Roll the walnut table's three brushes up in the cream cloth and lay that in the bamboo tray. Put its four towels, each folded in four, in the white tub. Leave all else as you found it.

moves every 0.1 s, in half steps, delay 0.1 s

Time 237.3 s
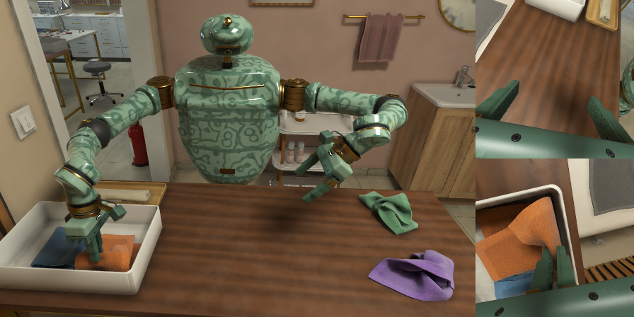C531 R416644379499599487495487401007e395600454 L541618415433574503499494600101e617588474

hold
hold
hold
hold
R500498500498500499500 L493500501
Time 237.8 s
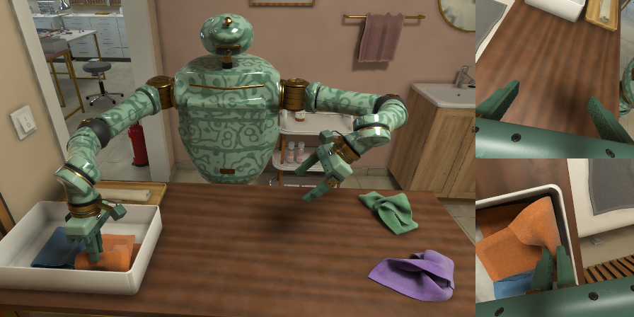C531 R416644379499599487495487401007e394600455 L541618415433574503499494600101e617588474

L462500501499502493500
L426502501496504485500
L406502500496504480500
L402500500496504480503
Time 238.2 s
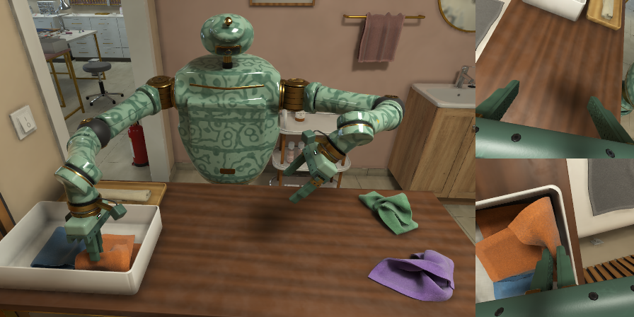C531 R415644379499599486495486401007e394600455 L528619415440580504500495600101e610586465

L406500500496504480500e430466439
L408500501495502482500e424466442
L406500500495502482500e416468445
L406502500497504483500e407464449
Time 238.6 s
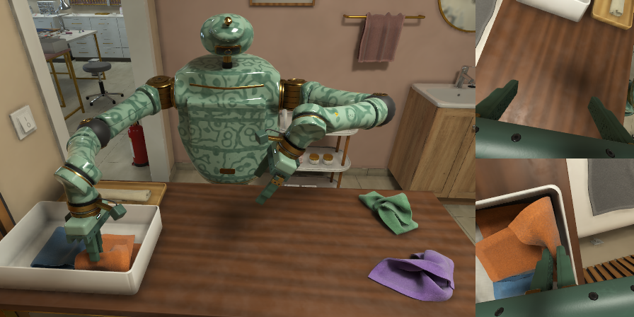C531 R416644379499599486495486401007e394600455 L508619414453588503502497600104e594579452

L406500500498504481500e401468456
L406498500495502482503e393466463
L406500500495502482500
L406498500495504482500
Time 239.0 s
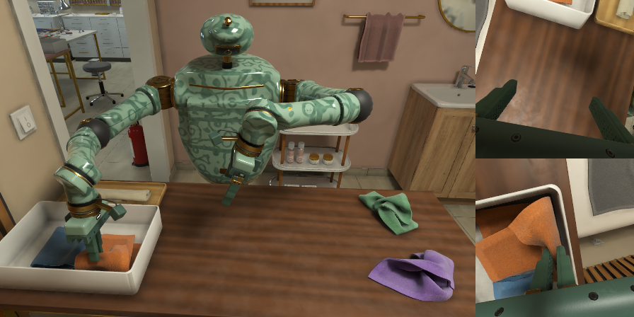C531 R416644379499599486495486401007e394599455 L487620414466594503504498600107e572572443

L409502500496504480500
L407500499495502482500
L406500500495502482500
L406498500497504483504
